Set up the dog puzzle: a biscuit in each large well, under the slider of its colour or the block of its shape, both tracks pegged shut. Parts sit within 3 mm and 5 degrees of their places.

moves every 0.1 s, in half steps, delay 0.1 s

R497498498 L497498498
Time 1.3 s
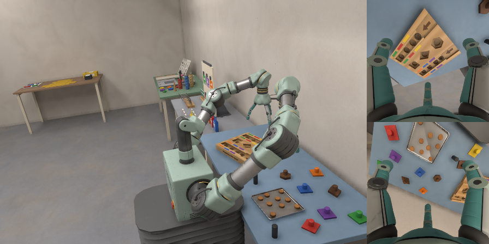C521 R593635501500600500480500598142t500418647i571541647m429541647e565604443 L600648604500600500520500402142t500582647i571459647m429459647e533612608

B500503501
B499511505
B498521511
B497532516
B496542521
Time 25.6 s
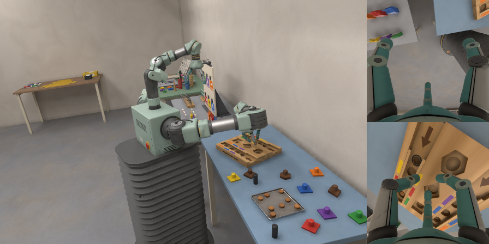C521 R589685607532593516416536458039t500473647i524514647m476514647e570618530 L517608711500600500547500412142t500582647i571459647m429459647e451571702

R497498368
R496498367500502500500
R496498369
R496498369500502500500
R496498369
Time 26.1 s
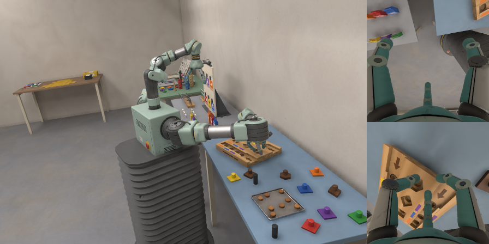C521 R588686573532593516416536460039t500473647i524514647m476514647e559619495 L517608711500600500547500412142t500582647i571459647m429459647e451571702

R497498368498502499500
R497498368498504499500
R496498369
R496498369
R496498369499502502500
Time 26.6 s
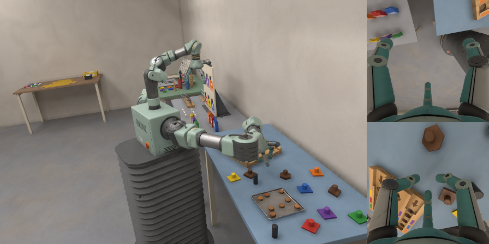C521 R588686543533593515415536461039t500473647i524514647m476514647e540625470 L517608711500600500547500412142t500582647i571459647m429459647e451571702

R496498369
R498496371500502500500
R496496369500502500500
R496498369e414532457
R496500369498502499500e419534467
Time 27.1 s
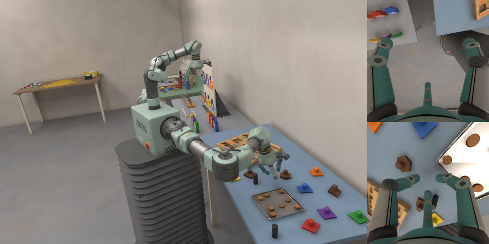C521 R588686513532594515414535463039t500473647i524514647m476514647e517632456 L517608711500600500547500412142t500582647i571459647m429459647e451571702

R496502372498502499500e427532473
R497512375e435526479
R495528381499504502500
R498542409
R499552440
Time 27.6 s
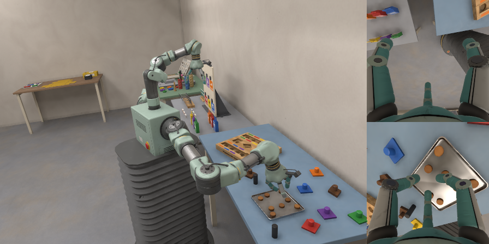C521 R587691486532594514413535465039t500473647i524514647m476514647e503638451 L517608711500600500547500412142t500582647i571459647m429459647e451571702

R497538472
R497518490
hold
hold
hold
hold
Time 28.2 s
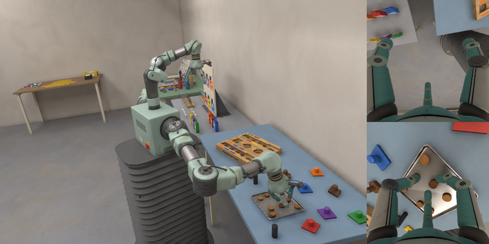C521 R587696482532594514413535465039t500473647i524514647m476514647e502639451 L518608711500600500547500412142t500582647i571459647m429459647e451571702

R497496500
R496494502
R498494503
hold
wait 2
R493502505
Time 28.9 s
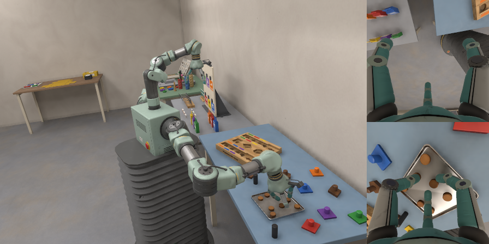C521 R587696482532594513413535465039t500473647i524514647m476514647e502639451 L518608711500600500547500412142t500582647i571459647m429459647e451571702

R490508510
R491516508
R493520505
R496518502
R497514500
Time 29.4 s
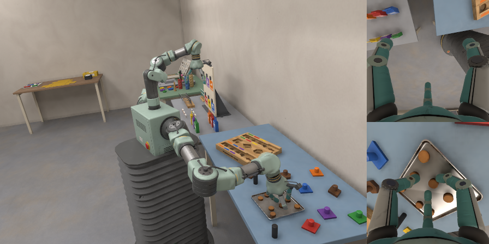C521 R586700483532594513413535465039t500473647i524514647m476514647e501639451 L518608711500600500547500412142t500582647i571459647m429459647e451571702

hold
hold
hold
Rt500508500i492496500m507496500
Rt500502499i497499499m503498499
Rt500504499i495497498m505497498
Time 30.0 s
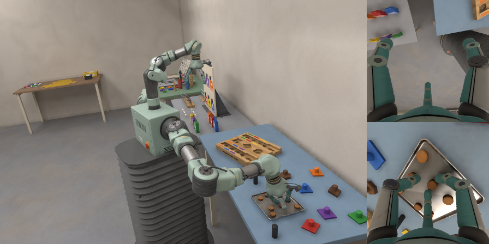C521 R586701483532594513413535465032t500476647i521512647m479512647e501639451 L518608711500600500547500412142t500582647i571459647m429459647e451571702

R499496502500498497500t500503499i495497498m505497498
hold
hold
R497496500500500500500
hold
hold
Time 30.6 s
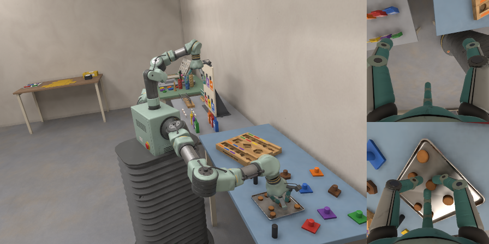C521 R586701483533593514414535464025t500480645i518509646m481509646e501639451 L518608711500600500547500412142t500582647i571459647m429459647e451571702

Ri497500499
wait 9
R497474500e502506501
R498452506
R499434527
R499434556500498500500
R503448589
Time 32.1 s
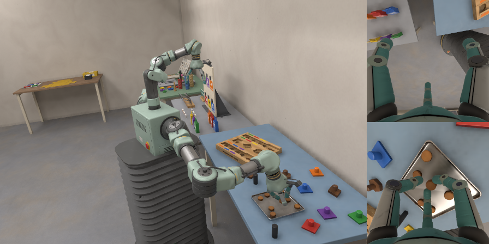C521 R586695485533593514414536464025t500480645i518509646m481509646e501639451 L518608711500600500547500412142t500582647i571459647m429459647e451571702

R506466612
R506482625500498500500
R505492629
R505496629
R504496628500498500500
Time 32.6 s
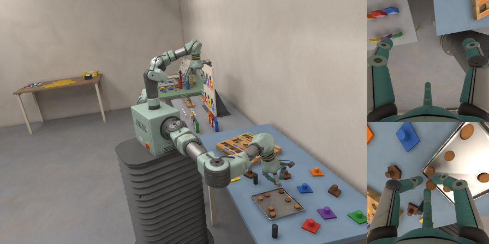C521 R588688512533594514414535462025t500480645i518509646m481509646e519632457 L518608711500600500547500412142t500582647i571459647m429459647e451571702

R504496628
R504496631
R504496631502498501500e600460579
R505496629503496500500e597460587
R505494626
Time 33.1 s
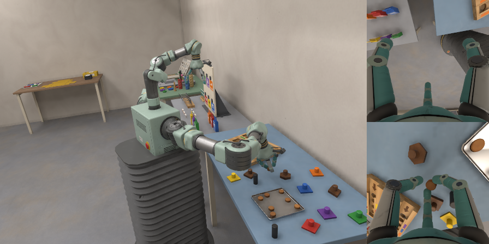C521 R590688542532594514415535461025t500480645i518509646m481509646e542624472 L518608711500600500547500412142t500582647i571459647m429459647e451571702

R505496626
R504498628500498500500
R505498629
R505496629500498500500
R505496629
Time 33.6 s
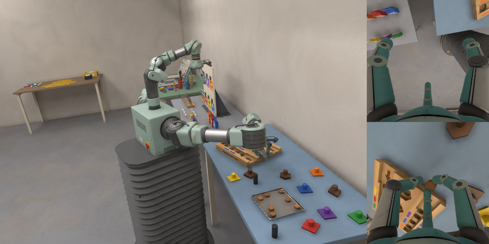C521 R592687571532594515415535460025t500480645i518509646m481509646e560619497 L518608711500600500547500412142t500582647i571459647m429459647e451571702

R504496628501498498500e550490626
R505498626e540490626
R505496626501496498500
R505498626
R506496627
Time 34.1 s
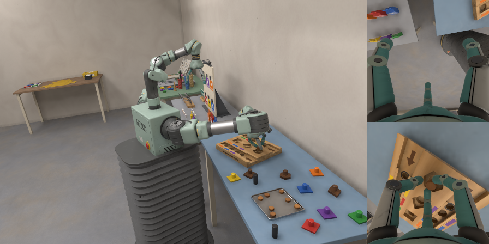C521 R593688597532594515416535459025t500480645i518509646m481509646e568617520 L517608711500600500547500412142t500582647i571459647m429459647e451571702

R505496626500498500500
R505498626
R505498623
R504502608501498498500
R504502585
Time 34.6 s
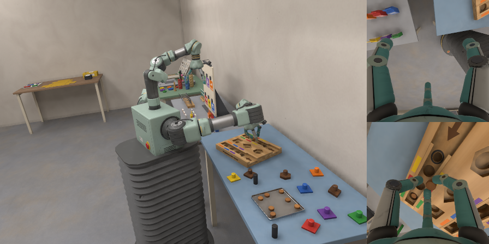C521 R595688629531594515417535457025t500480645i518509646m481509646e569618554 L517608711500600500547500412142t500582647i571459647m429459647e451571702

R502500550
hold
hold
hold
hold
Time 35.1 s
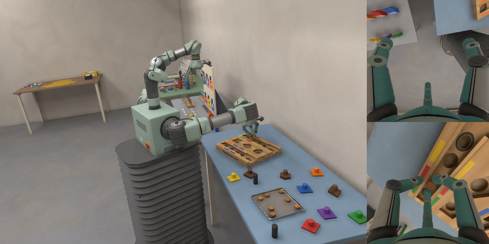C521 R595688639532594516417535457025t500480645i518509646m481509646e568619560 L517608711500600500547500412142t500582647i571459647m429459647e451571702

hold
R498498499
hold
hold
hold
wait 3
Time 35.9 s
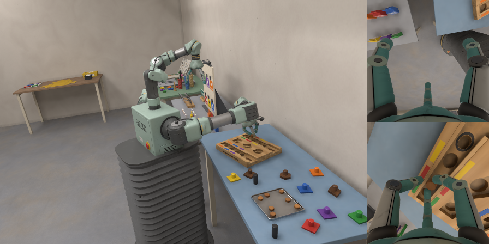C521 R595688639532593516417536457025t500480645i518509646m481509646e568619560 L517608711500600500547500412142t500582647i571459647m429459647e451571702

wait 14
R501512496
R502524494
R502530494
R501522496
R498516496
R497512498
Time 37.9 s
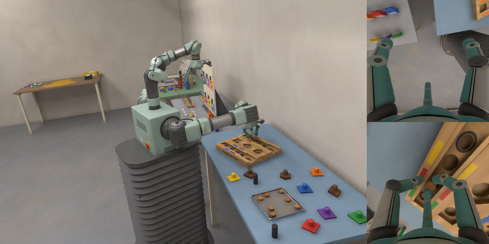C521 R596693638532593516417535457025t500480645i518509646m481509646e568622560 L517608711500600500547500412142t500582647i571459647m429459647e451571702

hold
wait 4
R500498497
R499498494
hold
hold
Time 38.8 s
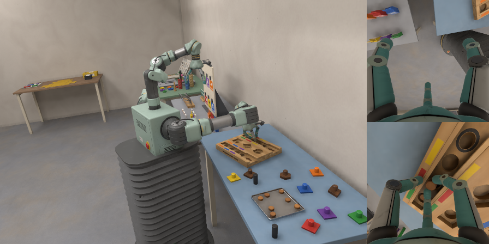C521 R596695638532593516417536457025t500480645i518509646m481509646e568624560 L517608711500600500547500412142t500582647i571459647m429459647e451571702

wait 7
Rt500499500i498500499m502500499
Rt500496500i502502500m499502500
Rt500494501i504504501m496504501
Rt500495501i505504501
hold
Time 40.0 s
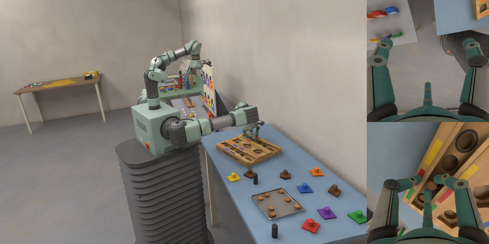C521 R596695638532593516417536457033t500475646i521512646m479512646e568624560 L517608711500600500547500412142t500582647i571459647m429459647e451571702

Ri502501500
hold
hold
R498478499t500498500i501501500m498501500
R499462492
R499456459t500499500
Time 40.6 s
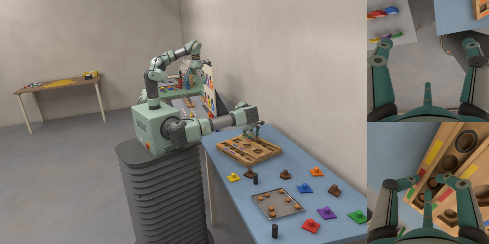C521 R596693638532593516417536457038t500473646i523513646m477514646e568623560 L517608711500600500547500412142t500582647i571459647m429459647e451571702

R499468420500502500500
R501482386502504501500
R500490370
R500496365500504500500
R499496366499504502500
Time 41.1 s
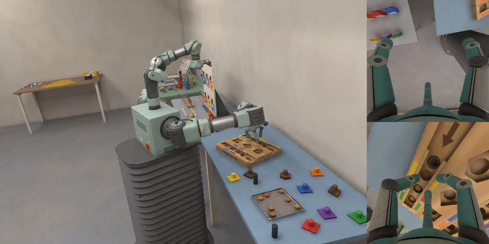C521 R596688617532593516416536459040t500472646i524514647m476514647e570619542 L517608711500600500547500412142t500582647i571459647m429459647e451571702

R499498366499504502500
R499498366499504502500e477494380
R499498366500504500500
R499498366500504500500
R500498368500504500500
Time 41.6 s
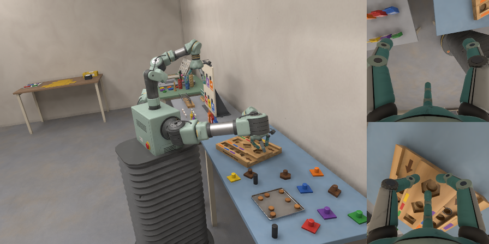C521 R596688587532593515415536461040t500473646i524514647m476514647e566617513 L517608711500600500547500412142t500582647i571459647m429459647e451571702

R500498368
R500498368499504502500
R499498366499504502500
R499498366498504499500
R497498368498504499500
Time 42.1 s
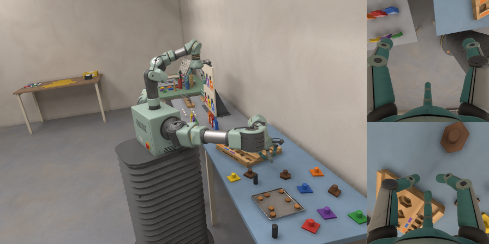C521 R597688556532594514414535464040t500473646i524514647m476514647e553621486 L517608711500600500547500412142t500582647i571459647m429459647e451571702

R499496369498504499500
R499496369500504500500
R500498368500504500500
R500498368500504500500
R499498369500504500500
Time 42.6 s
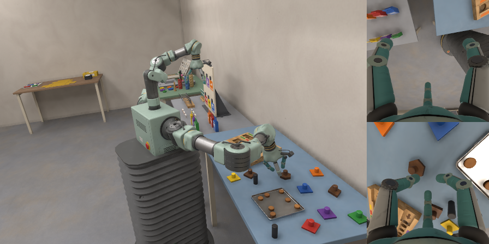C521 R597688526533593513413536466040t500473646i524514647m476514647e534627466 L517608711500600500547500412142t500582647i571459647m429459647e451571702

R499500369500504500500
R498506371497504500500
R498516376497504500500e441524474
R498532402498504499500e460524483
R499542430500504500500
